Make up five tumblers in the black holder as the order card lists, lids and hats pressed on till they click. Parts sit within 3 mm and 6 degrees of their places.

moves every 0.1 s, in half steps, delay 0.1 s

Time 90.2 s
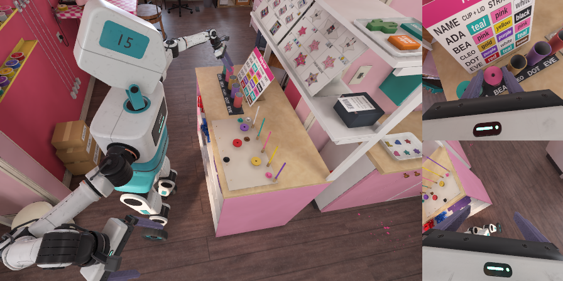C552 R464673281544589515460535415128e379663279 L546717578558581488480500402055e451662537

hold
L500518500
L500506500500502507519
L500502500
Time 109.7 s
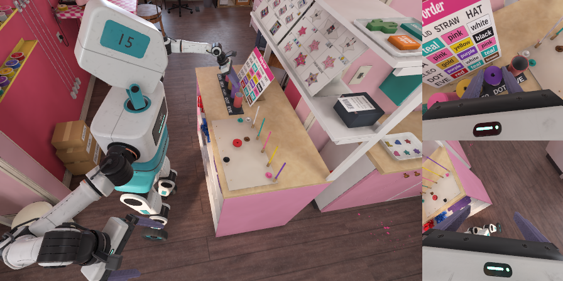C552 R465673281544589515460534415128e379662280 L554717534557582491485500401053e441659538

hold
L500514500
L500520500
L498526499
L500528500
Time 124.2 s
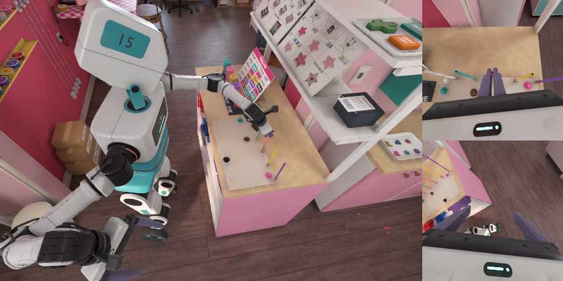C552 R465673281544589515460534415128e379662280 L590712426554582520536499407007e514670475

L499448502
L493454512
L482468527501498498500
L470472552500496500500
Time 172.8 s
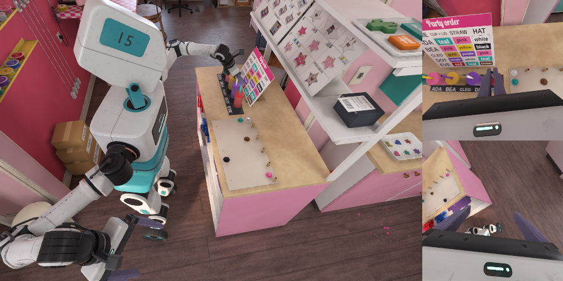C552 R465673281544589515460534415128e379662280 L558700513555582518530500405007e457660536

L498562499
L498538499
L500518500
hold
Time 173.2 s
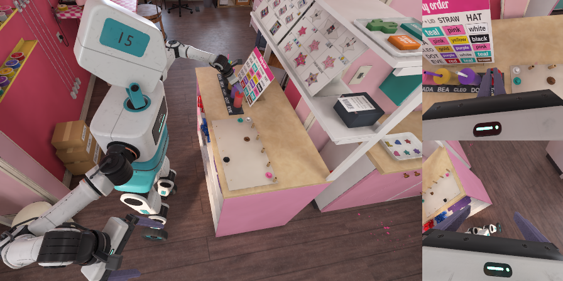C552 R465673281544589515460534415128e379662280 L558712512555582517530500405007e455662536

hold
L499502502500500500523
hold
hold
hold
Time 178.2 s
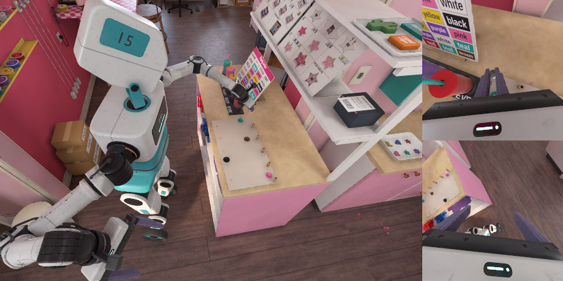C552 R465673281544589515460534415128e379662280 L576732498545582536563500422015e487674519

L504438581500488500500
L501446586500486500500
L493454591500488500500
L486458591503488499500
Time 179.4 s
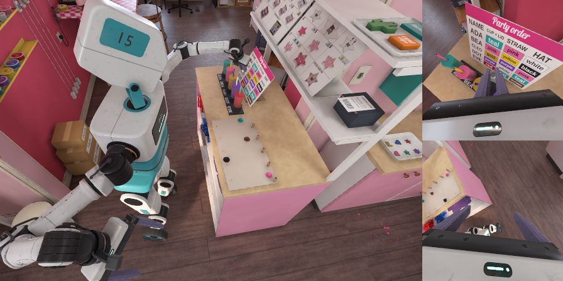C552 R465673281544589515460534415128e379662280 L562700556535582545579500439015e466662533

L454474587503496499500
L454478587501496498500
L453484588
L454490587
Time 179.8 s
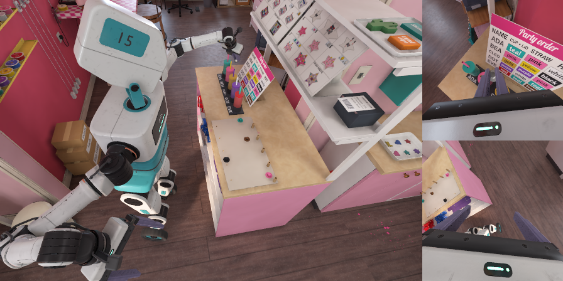C552 R465673281544589515460534415128e379662280 L552695575534582546581500441015e458660535

L461496575
L470498556
L483500529
hold
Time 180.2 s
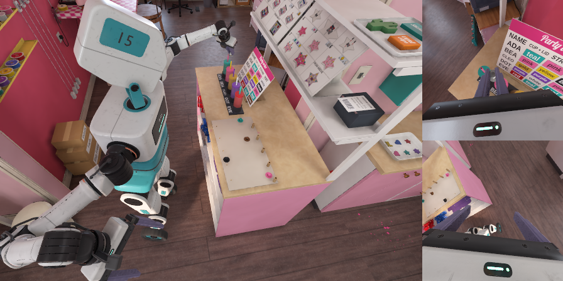C552 R465673281544589515460534415128e379662280 L543694590534582546581500441015e452659537

hold
hold
hold
hold
L499504522
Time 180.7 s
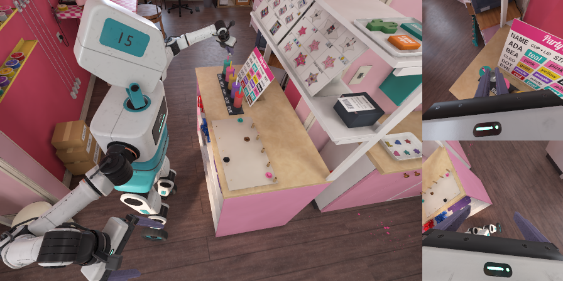C552 R465673281544589515460534415128e379662280 L543694590534582546581500441015e451659537

L495508544
L492510549
L493510544
L496508530
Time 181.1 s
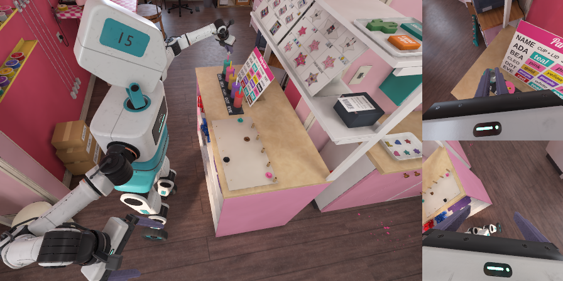C552 R465673281544589515460534415128e379662280 L542696597534582546581500441015e453660536

L499508518
L499512509
L498516503
L499516502
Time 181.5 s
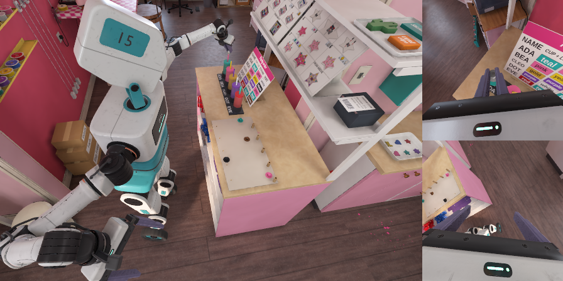C552 R465673281544589515460534415128e379662280 L542698602534582546581500441015e454660536

L500518500500500500505
L498518499
L500516500
L500510500
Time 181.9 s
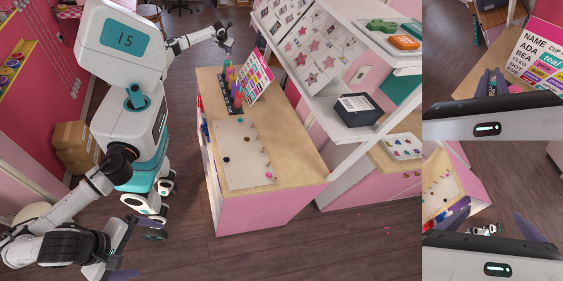C552 R465673281544589515460534415128e379662280 L541702602534582547581500441017e453660537

hold
hold
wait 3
L500508500
L500512500
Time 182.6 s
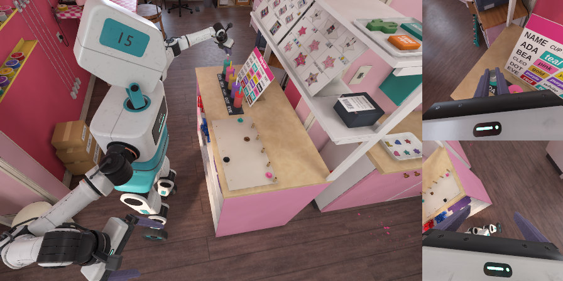C552 R465673281544589515460534415128e379662280 L541703602534582547581500441017e453660537

L500514500
L502516501
L502518501
hold
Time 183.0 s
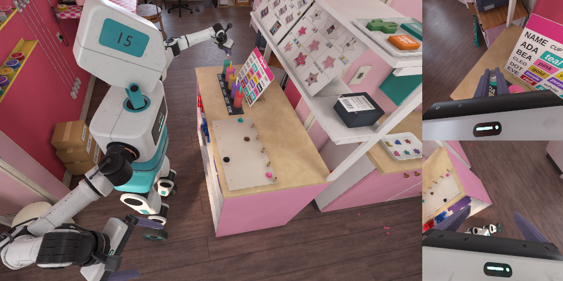C552 R465673281544589515460535415128e379662280 L541703602535581547581500441017e452660537

hold
L500508500
L500502500498500503527
L501500503
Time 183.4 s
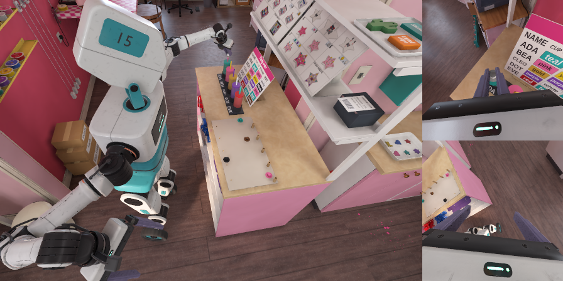C552 R465673281544589515460534415128e379662280 L541703602535581547581500441017e452660537

hold
L500500500
hold
hold
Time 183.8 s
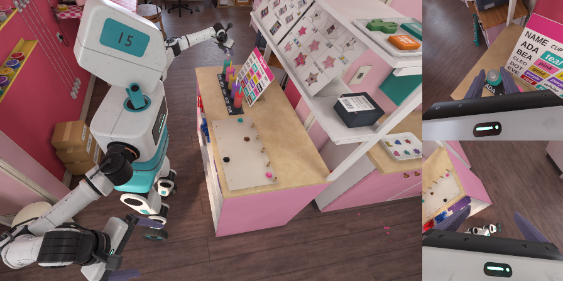C552 R465673281544589515460534415128e379662280 L541703602534582546581500441044e453660537

L499498497
L495484485500504500500
L490470469500508500500
L487470444498516499500
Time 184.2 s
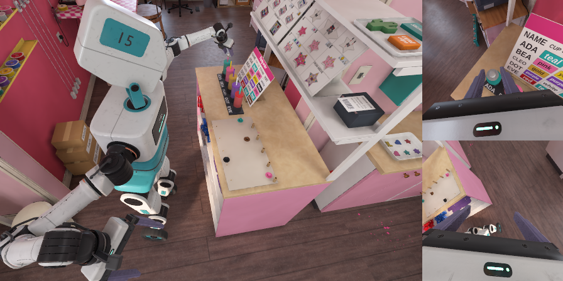C552 R465673281544589515460534415128e379662280 L541702601535582546580500440044e451660537

L486478420498524499500
L488490405499526502500e443498506
L491504395499528502500e450500503
L495514393499528502500e455502502
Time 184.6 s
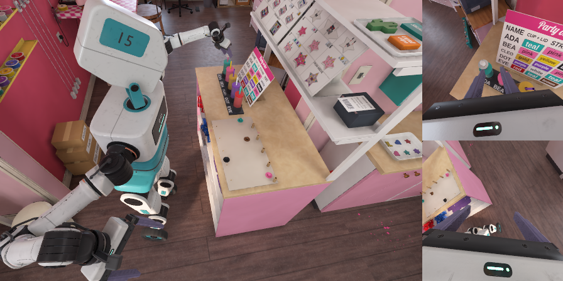C552 R465673281544589515460534415128e379662280 L538697585541582540570500428044e440658538

L497520394497526501500
L501524394497524501500
L501528394497524501500
L501528394497524501500
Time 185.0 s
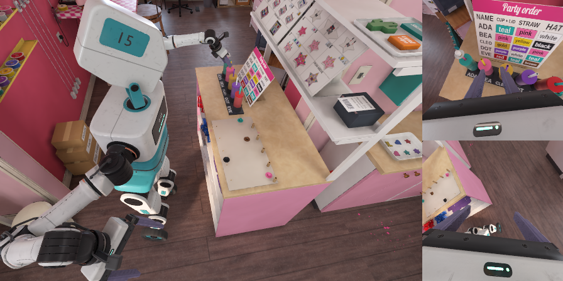C552 R465673281544589515460534415128e379662280 L538700561548582532554500416044e431658538

L502528397499522502500
L505530396500524500500
L505532396498526499500
L506530399497526501500
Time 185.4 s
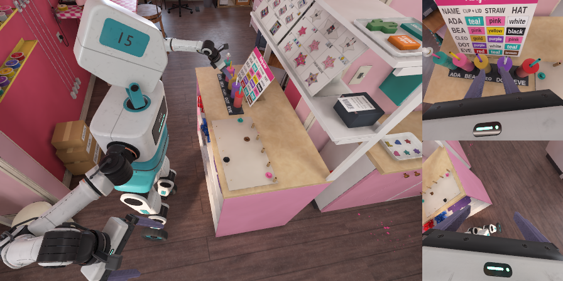C552 R465673281544589515460534415128e379662280 L539707538553582523539501408044e430657538

L507530397499526502500e521508503
L508530396499528502500e526510503
L508526396498532499500
L508526396498534499500
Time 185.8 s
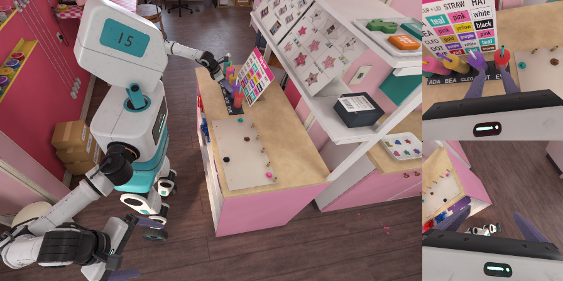C552 R465673281544589515460534415128e379662280 L540713515556582511519501402044e434659538

L508528396499534502500
L509524394499534502500
L504524394498532499500
L501522394498530499500
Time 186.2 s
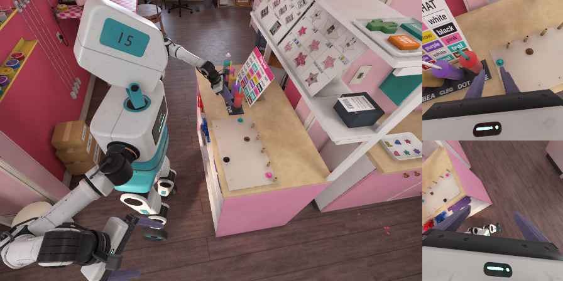C552 R465673281544589515460534415128e379662280 L542719491557582496493500400044e443660538

L499522395500526500500
L498520397500522500500
L495522398500520500500
L495520398500518500500e578514474
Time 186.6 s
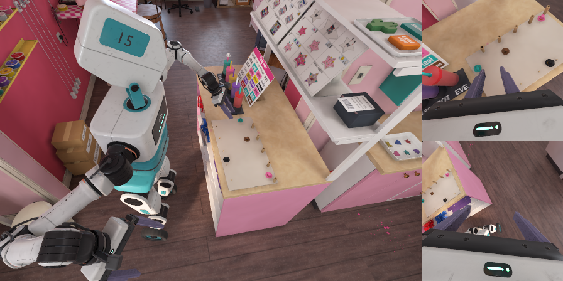C552 R465673281544589515460534415128e379662280 L542724468555582485473500404044e457663535

L492522398500514500500
L490520397498512499500
L488522398497510501500
L489520399500508500500
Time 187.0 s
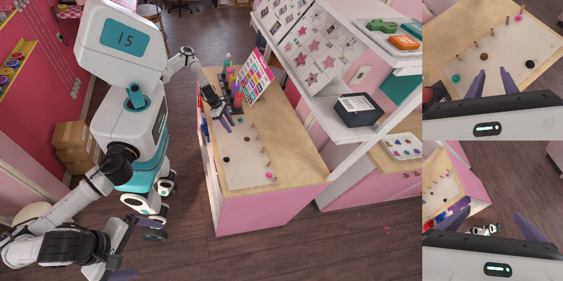C552 R465673281544589515460534415128e379662280 L541729445553582478462500407044e475668528

L487522400500506500500
L486522401500504500500e574530425
L486520404500504500500e568524419
L488516417e553522425
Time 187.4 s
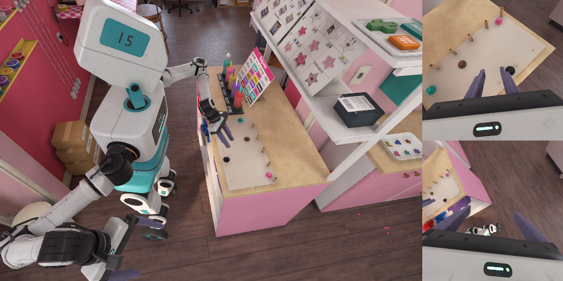C552 R465673281544589515460534415128e379662280 L538734422552582476458500409044e493675513

L491514437
L494508466
hold
hold
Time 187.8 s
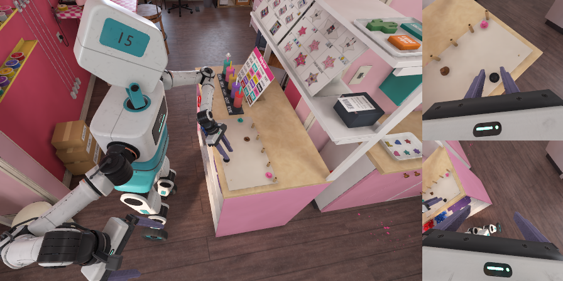C552 R465673281544589515460534415128e379662280 L537737408552582476457500410044e502679500

hold
hold
L500520500
L500538500
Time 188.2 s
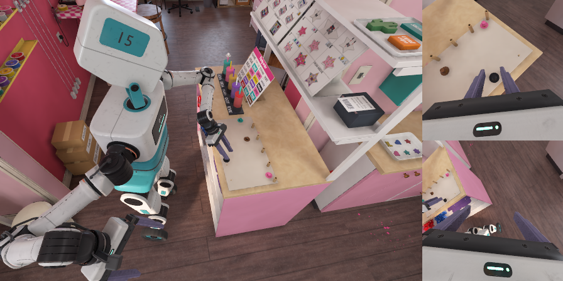C552 R465673281544589515460534415128e379662280 L537737408552582475457500410044e502679500

L500542500
L500538500
L500530500
L500518500
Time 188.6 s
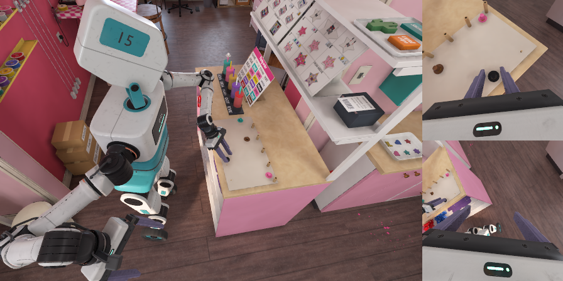C552 R465673281544589515460534415128e379662280 L537745408551582475457500410044e500684500

L500506500
hold
hold
L500500500500500500468
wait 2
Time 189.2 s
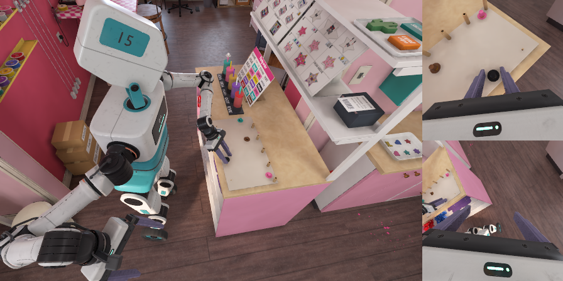C552 R465673281544589515460534415128e379662280 L537748408552582475457500410044e500685500

hold
hold
hold
L500494504
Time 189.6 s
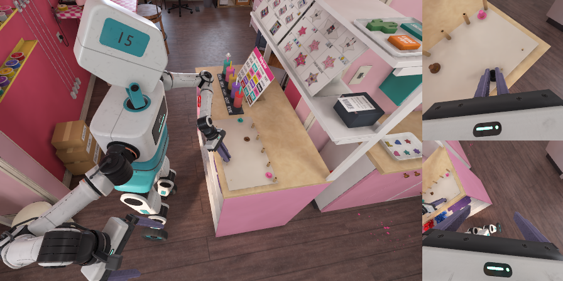C552 R465673281544589515460534415128e379662280 L537748408551582475457500410016e500685500

L501482514500498500495
L507468536500496500500e490472533
L514460564500494500500e475460555
L514458582500494500500e457458570
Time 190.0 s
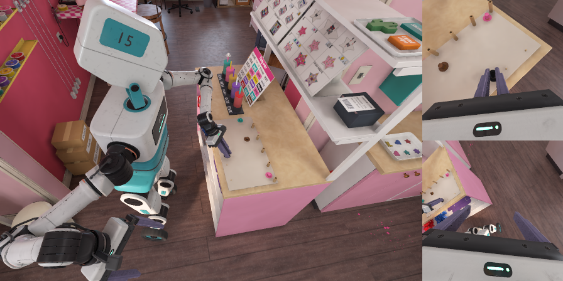C552 R465673281544589515460534415128e379662280 L537743414552582476458500409016e499682503

L515458594500492500500e445456574
L514460599500490500500
L514464599500490500500
L515466601500490500500
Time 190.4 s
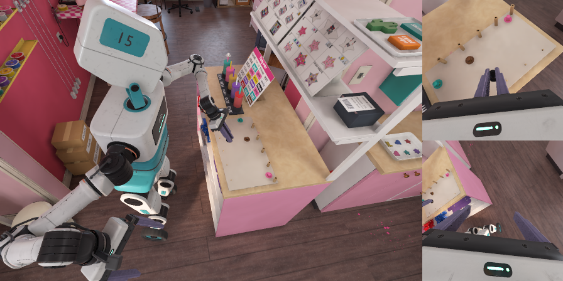C552 R465673281544589515460534415128e379662280 L540733435554582479465500407016e486673520

L514466603502488501500
L510466603502488501500
L508468602500488500500
L507468604500488500500
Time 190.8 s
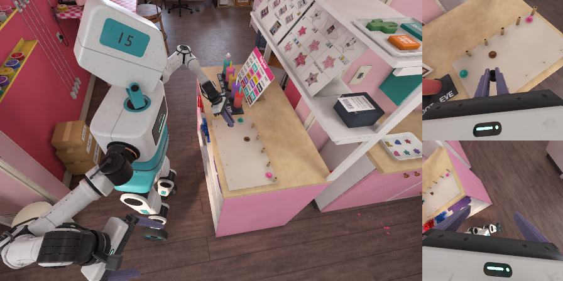C552 R465673281544589515460534415128e379662280 L543726458555582484473500404016e468666531

L504468604500488500500
L502468603500486500500
L500470604502486501500
L497470605502486501500
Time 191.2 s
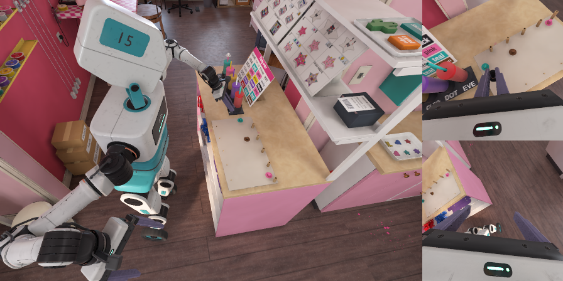C552 R465673281544589515460534415128e379662280 L543718481556582489482499402016e450661537

L494468605500484500500
L492468604500482500500e442494504
L492468604502480501500e451500501
L492470604502480501500e462502498
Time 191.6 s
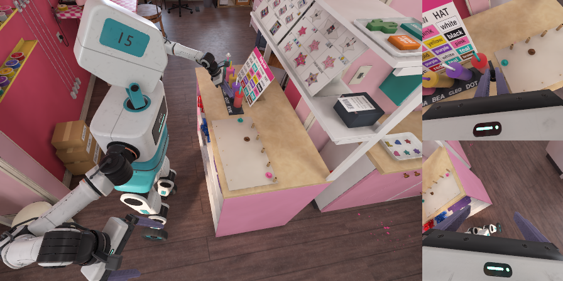C552 R465673281544589515460534415128e379662280 L542711505557582496495499400016e436659538

L495468604500478500500
L498466603501478498500
L501466605503476499500
L503468606502474501500
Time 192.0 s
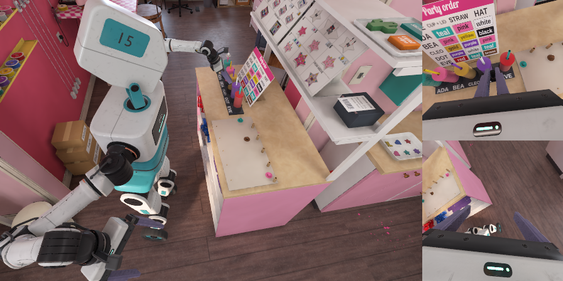C552 R465673281544589515460534415128e379662280 L540704528557582506511499401016e429658537

L505470607500474500500
L505472607500476500500
L505474607503476499500
L505478598503478499500
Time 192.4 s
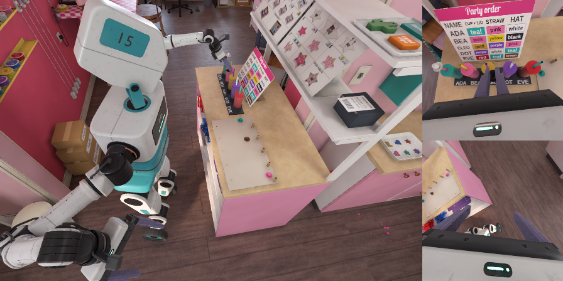C552 R465673281544589515460534415128e379662280 L541697552555582516529499404016e430658538

L506482582503482499500
L504490553502488501500
L503496523
hold
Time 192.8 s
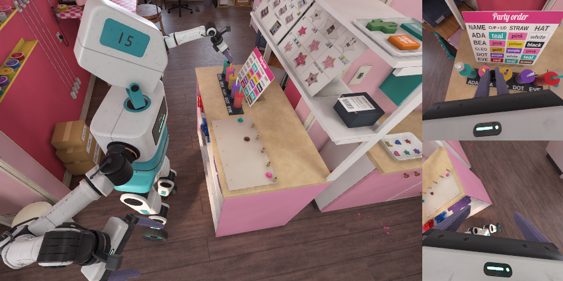C552 R465673281544589515460534415128e379662280 L542694567552582522540500408016e435658538

hold
hold
L507504520
L515506541
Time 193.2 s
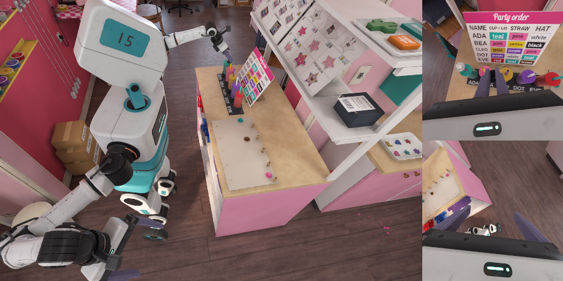C552 R465673281544589515460534415128e379662280 L542694568552582523540500408016e435658538

L519508546
L517510542501498498500
L511510529
L506508517
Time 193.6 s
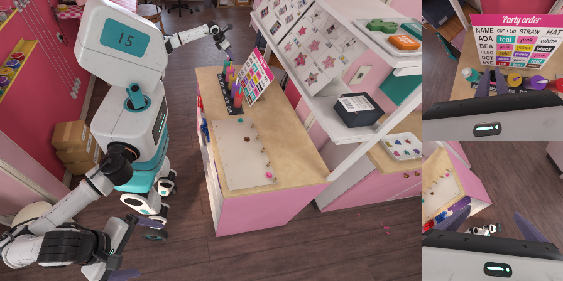C552 R465673281544589515460534415128e379662280 L545696578552582523541499409016e441659538

L505512507
L501516503
L500518500
L500516500
